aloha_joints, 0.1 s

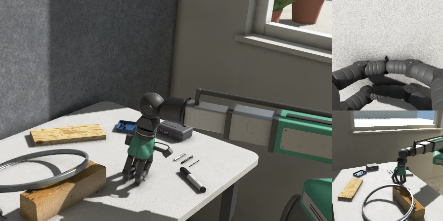R joints -62 101 98 0 -82 -90, 384 630 750, 7 12 -99, -88 47 0, 0, tips 18 -8 130, 18 6 130, -18 6 130, -18 -6 131. Torso joints 664. Camera -1051 852 1571, 91 -19 -38, -17 -98 8
[-1.084, 0.101, 0.098, -0.004, -1.429, -1.566, 0.00, 0.018, -0.008, 0.130, 0.018, 0.006, 0.130, -0.018, 0.006, 0.130, -0.018, -0.006, 0.131, 0.664]

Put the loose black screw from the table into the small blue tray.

[-1.085, 0.096, 0.093, -0.007, -1.384, -1.564, 0.00, 0.018, -0.005, 0.129, 0.018, 0.002, 0.128, -0.018, 0.001, 0.128, -0.018, -0.001, 0.128, 0.664]
